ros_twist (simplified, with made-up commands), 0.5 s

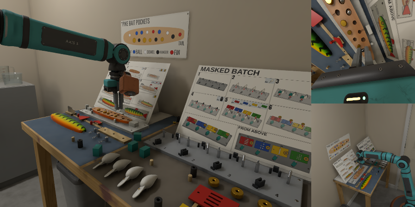R 522 -566 77, 0 0 -100, 47 -88 0, 10. Base. Camera -267 -637 300, 96 -11 -26, -11 -99 3

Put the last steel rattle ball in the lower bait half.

twist: {linear: {x: 0.019, y: 0.003, z: -0.035}, angular: {x: 0.00, y: 0.01, z: 0.00}}
gripper: {position: 0.000}
cmd_vel: {linear: {x: 0.000, y: 0.000}, angular: {z: 0.000}}
